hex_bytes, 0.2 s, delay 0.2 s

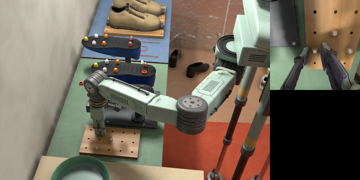R -134 1069 879, 0 100 0, -11 0 -99, 30. Base. Camera 1869, 0 70 71, 100 0 0

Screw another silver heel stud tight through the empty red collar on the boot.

800800800800800800BF5800800800
